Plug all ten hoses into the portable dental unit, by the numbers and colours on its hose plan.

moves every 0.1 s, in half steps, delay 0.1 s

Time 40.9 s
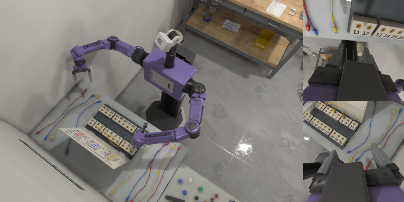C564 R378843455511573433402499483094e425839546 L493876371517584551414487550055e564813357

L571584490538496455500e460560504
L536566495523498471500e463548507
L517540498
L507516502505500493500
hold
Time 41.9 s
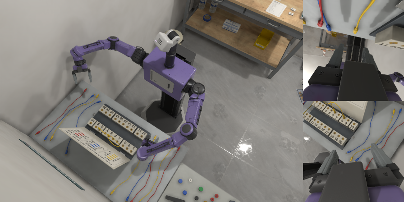C564 R378843455511573433402499483094e425839546 L507890369536560571411500545053e559823358

L510564518
L508560512e500534503
L504554507e496536504
L501540501
L500526500
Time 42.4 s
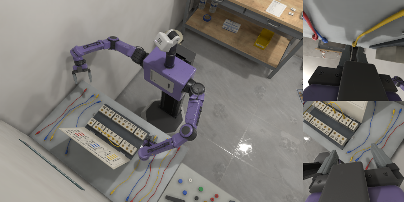C564 R378843455511573433402499483094e425839546 L509902372536560571411500545022e560829358

hold
L500504500500500500479
hold
hold
hold
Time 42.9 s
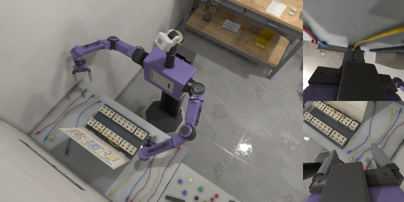C564 R378843455511573433402499483094e425839546 L509904372536560571411500545012e559831358

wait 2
L503464500494500503500
L510424502490500507500
L522378507482500510500e582414480
L535354515477498513500e606402486
L548344521471498515500e623396497
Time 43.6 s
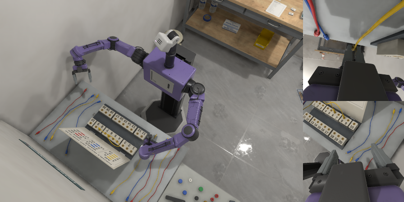C564 R378843455511573433402499483094e425839546 L510896372534564568411500545012e564824356

L558342526465498518500e633398510
L563344532462496518500e636410523
L569348535461496519500e636424534
L570350536459496521500e634438544
L567350539458496525500e625448552
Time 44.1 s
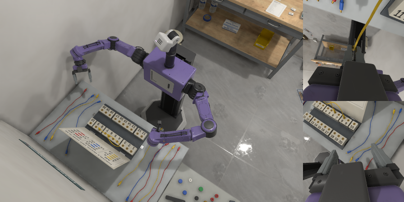C564 R378843455511573433402499483094e425839546 L519869375525580554410499543012e589806358

L556348544460498530500e612458555
L534346550463504536500e589464551
L493352558475512547500e552470537
L446364562483522556500e515470519
L395394560495530561500e473474497
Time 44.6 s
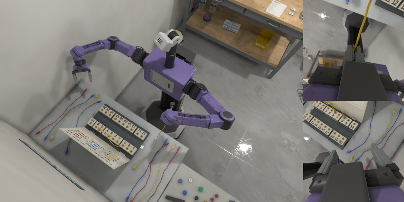C564 R378842455511573433402499483094e425839546 L529837384504596528411491544012e610797367

L356426549501536564500e440478481
L331468528498536558500e414486470
L321502505487532552500e400494466
L324536481477524543500e393502467
L332558463466518534500e390506473
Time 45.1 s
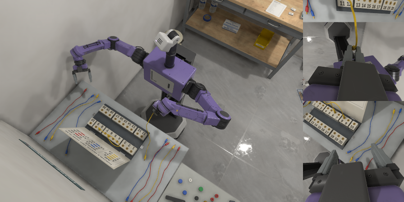C564 R378843455511573433402499483094e425839546 L508823393476593528429464560012e599793365

L343576448459510526500e389508479
L352590437455506519500e387510486
L361598429451502514500e387514491
L366604426451500512500e387520497
L371608425450498510500e387524503
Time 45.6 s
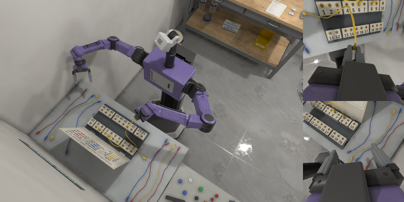C564 R378843455511573433402499483094e425839546 L477836385461592510442468575012e578794361

L375612424451498509500e386530508
L381618427451498509500e387540513
L390626432454498509500e393550516
L408636443461500511500e410562514
L429642454470502511500e430574509
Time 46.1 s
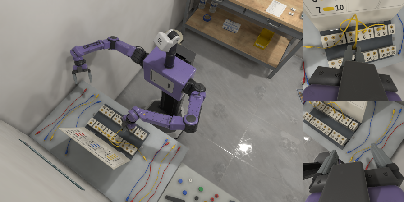C564 R378843455511573433402499483094e425839546 L450859369456587478443492582012e556800362

L448636466481502509500
L463620474
L477584483496500504500
L489548491497500503500
hold
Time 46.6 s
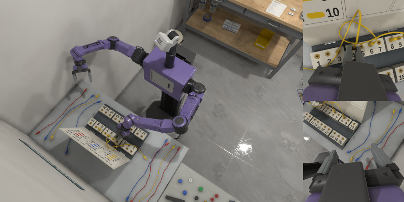C564 R378843455511573433402499483094e425839546 L440882362452581467443500582012e544812364

hold
hold
hold
hold
hold
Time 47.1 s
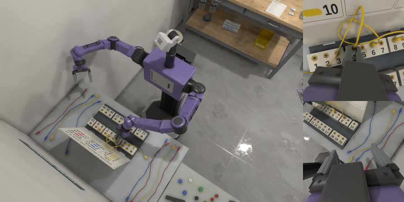C564 R378843455511573433402499483094e425839546 L439886362451581466443500582012e544814364

hold
hold
hold
hold
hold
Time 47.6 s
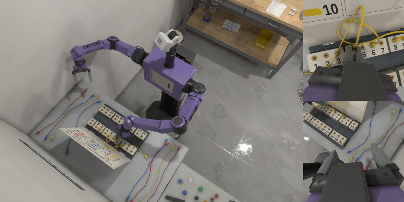C564 R378843455511573433402499483094e425839546 L439886362451581466443500582012e544814364

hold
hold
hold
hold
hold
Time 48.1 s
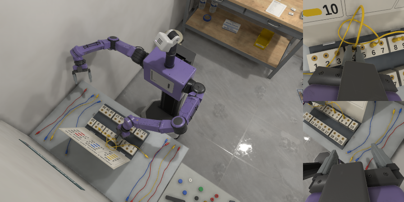C564 R378843455511573433402499483094e425839546 L439886362451581466443500582012e544814364

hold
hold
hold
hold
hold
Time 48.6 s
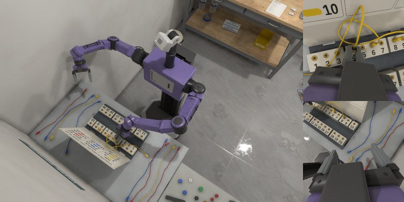C564 R378843455511573433402499483094e425839546 L439886362451581466443500582012e544814364

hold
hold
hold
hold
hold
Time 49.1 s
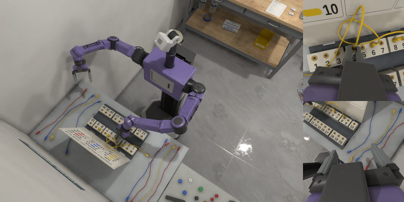C564 R378843455511573433402499483094e425839546 L439886362451581466443500582012e544814364

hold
L501512501
L501524501
L503532503
L501532501
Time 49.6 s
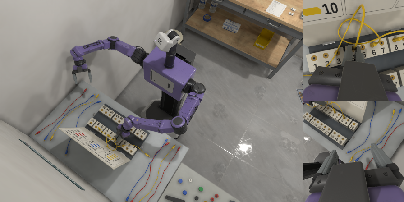C564 R378843455511573433402499483094e425839546 L439887362451581466443500582012e543814364

L503528500e499522499
L500526500e497520500
L500518500
hold
hold
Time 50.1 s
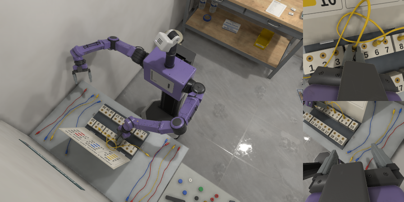C564 R378843455511573433402499483094e425839546 L439892362451580466443500582012e543817364

hold
L500506500
hold
hold
hold
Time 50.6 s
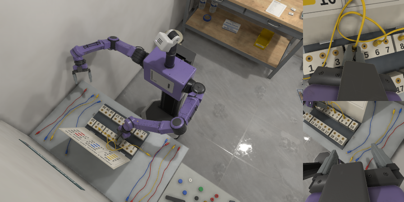C564 R378843455511573433402499483094e425839546 L439892362451580466443500582012e543818364

hold
L500518500503500497500
L500530500503500494500
L501540499505500493500
L501544499506500492500
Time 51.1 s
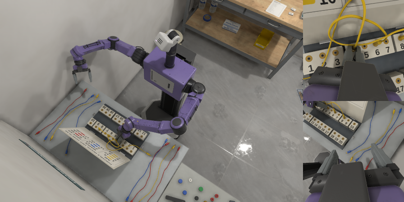C564 R378842456511573433402499483094e425839546 L439893362451580466443500582012e542818364

L503542497
hold
hold
L501530499
L501518499502500496500
